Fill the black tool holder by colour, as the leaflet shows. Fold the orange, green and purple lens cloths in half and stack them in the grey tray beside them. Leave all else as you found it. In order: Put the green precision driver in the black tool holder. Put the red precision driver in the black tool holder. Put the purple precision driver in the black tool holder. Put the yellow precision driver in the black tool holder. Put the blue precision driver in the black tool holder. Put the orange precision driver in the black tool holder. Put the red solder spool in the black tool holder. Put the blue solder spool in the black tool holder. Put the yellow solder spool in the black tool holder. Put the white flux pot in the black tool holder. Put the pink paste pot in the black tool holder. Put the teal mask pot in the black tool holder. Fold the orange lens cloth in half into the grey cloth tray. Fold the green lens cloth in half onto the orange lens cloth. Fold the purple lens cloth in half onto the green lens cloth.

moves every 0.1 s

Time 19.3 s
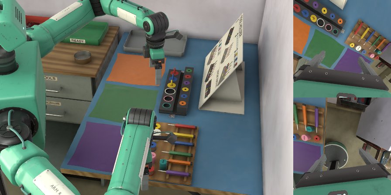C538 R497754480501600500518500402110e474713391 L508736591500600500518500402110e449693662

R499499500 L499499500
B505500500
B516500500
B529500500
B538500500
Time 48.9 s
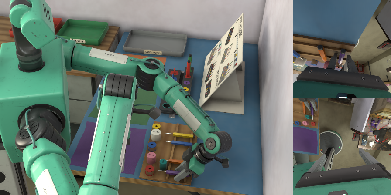C538 R480711458493600499517500401110e467696377 L527789510444582511481500402031e502725577

hold
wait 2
L499499502
L499499503
hold
hold
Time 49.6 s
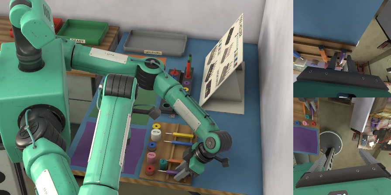C538 R480711458493600499517500401110e467696377 L527789511444582511482500402031e502725578

hold
L498499500500500500493
hold
L498499501500500500493
L499499501500500500493
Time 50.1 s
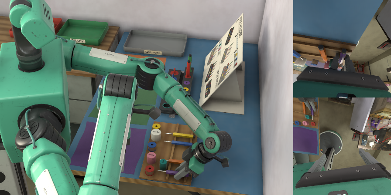C538 R480711458493600499517500401110e467696377 L527788511444582511482500402017e502725578

L499499501499500500493
L499499501499500500493
hold
hold
L499499500500500500495
hold
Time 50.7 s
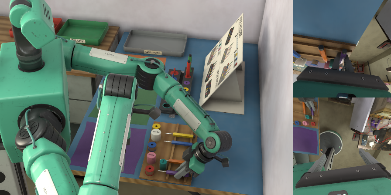C538 R480711458493600499517500401110e467696377 L527788511443582510482500402014e502726578

hold
hold
L498494501
L498487502
L499477503500500499500e503484504
L500471505500499498500
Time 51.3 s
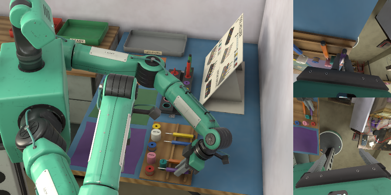C538 R480711458493600499517500401110e467696377 L527784511444582510481500402014e503722580

L501472514499500495500
L502477525498500492500
L504484537498500488500
L506489544497500485500
L507492548497500483500e494482560
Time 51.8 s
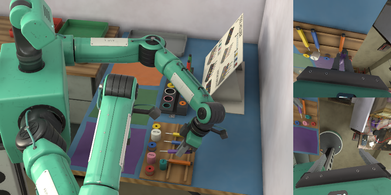C538 R480711458493600499517500401110e467696377 L529773526460591508482500402014e504712601

L507492550497500483500e489482560
L507492550497500483500e485482558
L507493550496500483500
L507493550497500483500
L507492550497499483500
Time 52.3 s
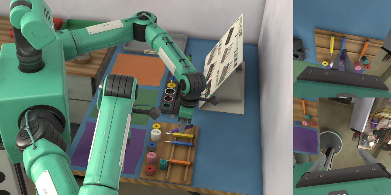C538 R480711458493600499517500401110e467697377 L533770552491600502482500402014e495704633

L507492550497500483500
L507491550497500483500e468493549
L507491549497500482500e464494548
L507490550497500482500e461500546
L507491550497500483500e458504544
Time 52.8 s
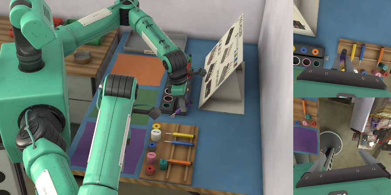C538 R480711458493600499517500401110e466697377 L537766578523597496481500402014e476702660

L507490550497500482500e456505540
L507490550497500482500e452507539
L506490550496499482500e451508534
L506490550496499483500
L506489550497500483500
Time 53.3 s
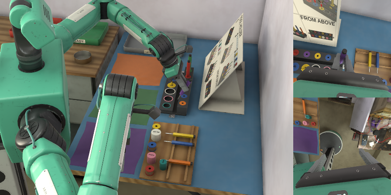C538 R480711458493600499517500401110e466697377 L541761605553585490482500402014e450705679

L507488550497500482500
L506489549497500482500
L505490548497500483500
L505492545497500484500e461505510
L504498537498500488500
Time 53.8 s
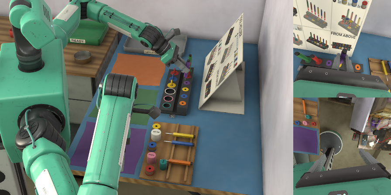C538 R480711458493600499517500401110e467697377 L544756631576564486482500402014e425710689

L503505528499500492500
L503511519
L502513513
L501511508500499499500
L500507504
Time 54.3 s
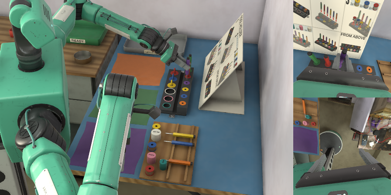C538 R480711458493600499517500401110e467697377 L546761641580558485482500402014e420712690

L499503502
hold
hold
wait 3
L500499498
hold
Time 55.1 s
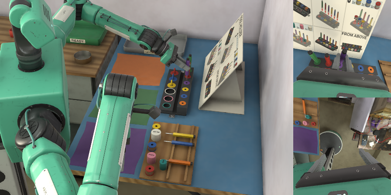C538 R480711458493600499517500401110e467696377 L546762641581557486482500402014e420713690

hold
hold
L499500499
L499501499
L499503500
L498505500
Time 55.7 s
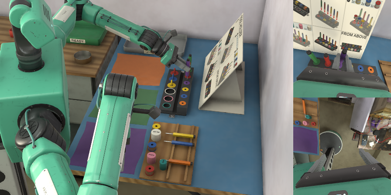C538 R480711458493600499517500401110e467696377 L546763641581557486482500402014e420713689

L498507500
L499508500
L499509500500501500500
L499511500
L499512500
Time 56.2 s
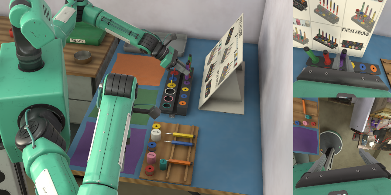C538 R480711458493600499517500401110e467696377 L546768641580557485481500402014e420715689

L499511499
L499507499
L499504500
hold
L499500500
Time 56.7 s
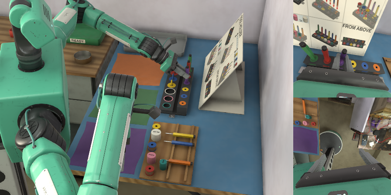C538 R480711458493600499517500401110e467696377 L546772641580557485481500402014e421716689

hold
hold
L499499500500500500517
hold
hold
hold
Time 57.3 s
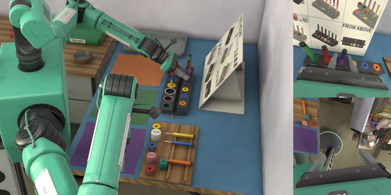C538 R480711458493600499517500401110e467696377 L546772641580557485481500402031e421716689

hold
hold
L496496500
L491493501
L484488502
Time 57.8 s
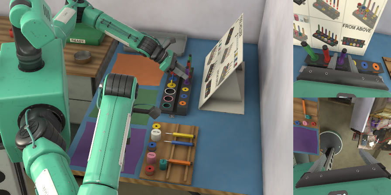C538 R480711458493600499517500401110e467696377 L544771641580558485481500402031e419716689

L479484500500500501500
L480482495501500504500
L484483487501500508500
L491484478502500513500e517489499
L496485471503500516500e531488497
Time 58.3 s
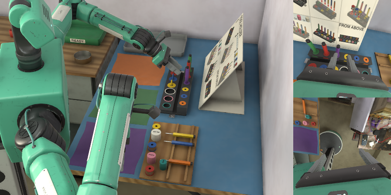C538 R480711458493600499517500401110e467697377 L536763637574566486482500402031e416711690

L497486467504500518500e539487493
L497487466504500518500e544487490
L497488466503500518500e546485487
L497493466503500518500e547484484
L498500466503500518500
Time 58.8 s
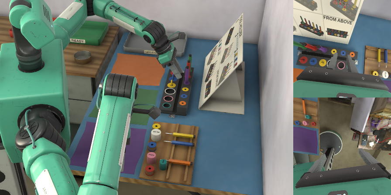C538 R480711458493600499517500401110e467697377 L535757619548587491482500402031e438704685

L499506466504500518500
L499511466504500518500
L499513466503500518500
L499514466503500518500
L499514467503500518500
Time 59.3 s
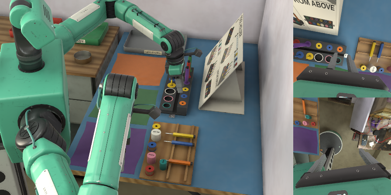C538 R480711458493600499517500401110e467697377 L535763601516599497482500402031e463701671

L499514467503500518500e542499464
L499514467503500518500
L499513466504501518500
L498513466503501518500
L499512467503500518500
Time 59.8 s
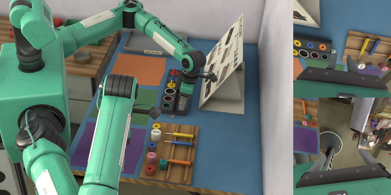C538 R480711458493600499517500401110e467697377 L535770583482598503481500402031e484703651

L499512468503500518500
L499511467503500517500
L499512467503500517500e524515452
L499512470503500516500e520515453
L499513475503500514500
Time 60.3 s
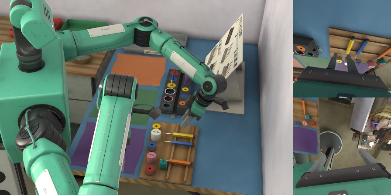C538 R480711458493600499517500401110e467697377 L535777566452587509482500402031e498710626

L499516483502500509500
L499517491501500505500
L498518497
L499517500
L499513501
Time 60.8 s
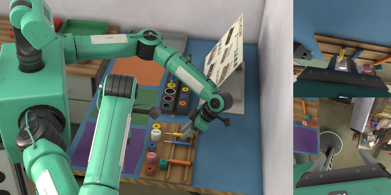C538 R480711458493600499517500401110e467697377 L535786560443582510482500402031e501718617

L499508501
hold
hold
hold
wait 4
L499500502500500500493
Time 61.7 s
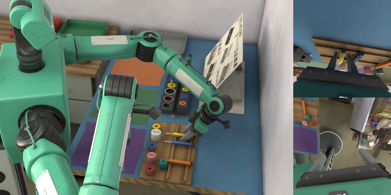C538 R480711458493600499517500401110e467697377 L535788560444582510482500402031e501719616

hold
hold
L499499500500500500493
hold
L498499500500500500493
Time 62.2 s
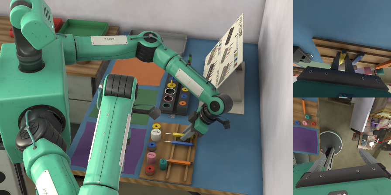C538 R480711458493600499517500401110e467697377 L535789561443582510482500402017e501720616

hold
L499499501
hold
L499499501500500500495
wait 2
L499494501
L499487501
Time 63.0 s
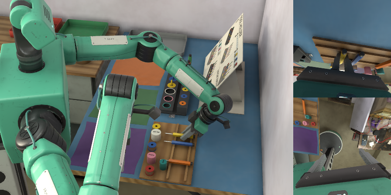C538 R480711458493600499517500401110e467697377 L535788561443582511482500402014e501719617

L499478501500500499500e499486504
L499471503499500498500e499481507
L500471507499500495500e496480514
L500476513498500492500e495482521
L501485519498500488500
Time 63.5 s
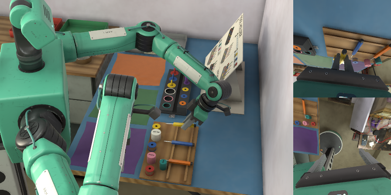C538 R480711458493600499517500401110e467696377 L536775563450586509482500402014e499710623

L502489523497500485500
L502492525497500483500
L502493526496500483500
L503493526496500483500
L503492525497500482500
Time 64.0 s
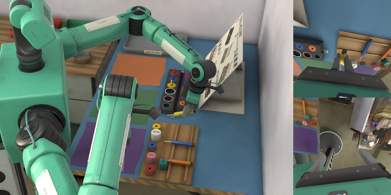C538 R480711458493600499517500401110e466697377 L537771576477597504482500402014e489704643

L503492525497500482500e475491535
L503492525496500483500e474491533
L503492526496499483500e472496533
L502492526497499482500e471499531
L502491526497500482500
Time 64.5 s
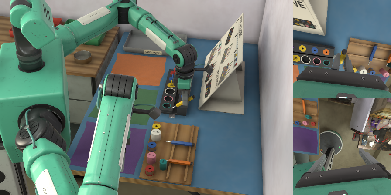C538 R480711458493600499517500401110e466697377 L539767589510599498482500402014e475701661

L502490526497500483500
L503490525497500483500
L503491525497500482500
L502491525496500482500
L502490526496500482500
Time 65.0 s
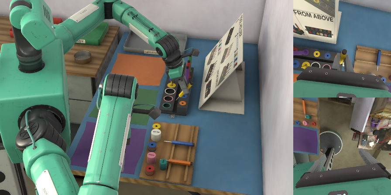C538 R480711458493600499517500401110e467697377 L541763603541591492482500402014e456703676

L502489526497500482500
L502489525497500482500e463506519
L502489525497500483500
L502489525497500483500
L502490525497500483500
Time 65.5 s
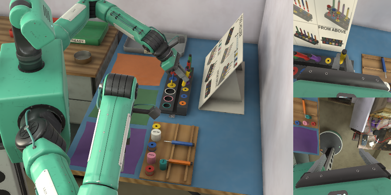C538 R480711458493600499517500401110e467697377 L542757616568572487482500402014e437707685

L501492524497500484500
L501498521497500488500
L501505517498500492500
L501510514
L501513511
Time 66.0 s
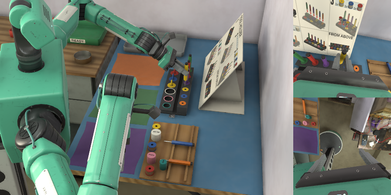C538 R480711458493600499517500401110e467697377 L543758627580558485481500402014e425712689

L501511508
L500507505500500499500
L499503502
hold
hold
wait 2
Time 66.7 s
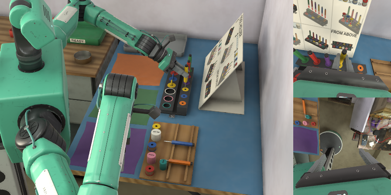C538 R480711458493600499517500401110e467697377 L544762629581557485481500402014e424713689

hold
L500499499
hold
L499499499
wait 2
L499500500
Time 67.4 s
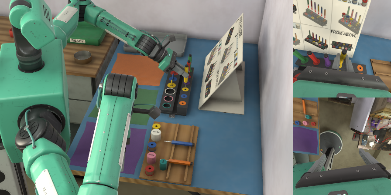C538 R480711458493600499517500401110e467697377 L544762629581557485481500402014e424713689

L499502500
L499504500
L499507500
L499510500
L499512500
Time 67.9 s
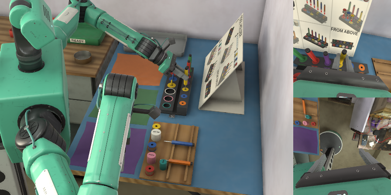C538 R480711458493600499517500401110e467697377 L544766629581557485481500402014e424715689

L499512500e504501499
L499513500
L499510499
L499507499
hold
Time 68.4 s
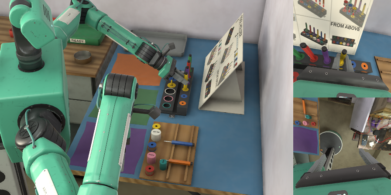C538 R480711458493600499517500401110e467697377 L544771629581557485481500402014e426716688

hold
hold
L499499500500500500517
hold
hold
hold
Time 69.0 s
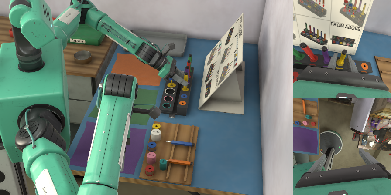C538 R480711458493600499517500401110e467697377 L544771629581557485481500402031e426716688

hold
hold
L495497500
L490493501
L484488502
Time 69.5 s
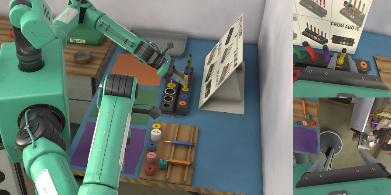C538 R480711458493600499517500401110e467697377 L541770629581557485481500402031e424716689

L480484501500500501500
L481482495501500505500
L484483488502500509500
L490485479503500512500
L495487471503500515500
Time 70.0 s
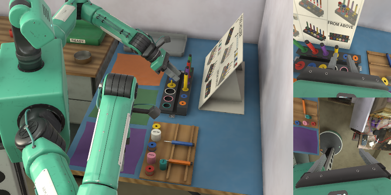C538 R480711458493600499517500401110e467697377 L534762623572569487482500402031e422711689

L497487467503500518500
L497487467503500518500e546480486
L497489467504500518500e548480483
L498492467504500518500e549482479
L498500466503500518500
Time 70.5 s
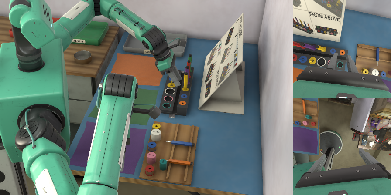C538 R480711458493600499517500401110e467696377 L533757605545589492482500402031e445702682

L499507467503500518500
L499511467503500518500
L499513466503500518500
L499514466504500518500
L499514467504501518500e541499464
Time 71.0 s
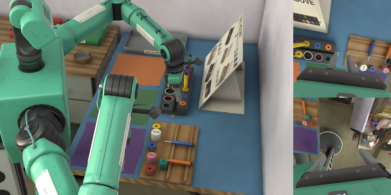C538 R480711458493600499517500401110e467697377 L533763587513599498482500402031e470700666

L499514467503500518500e539501461
L499514467503500518500e536504460
L499513467503500518500
L499512467503500518500
L499512468503500518500
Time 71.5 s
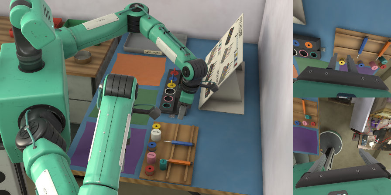C538 R480711458493600499517500401110e467697377 L533771570479598504482500402031e489702644

L499512468503500517500
L499512468503500517500
L499512468503500517500
L499512471503500516500
L499513475503501514500e512515455
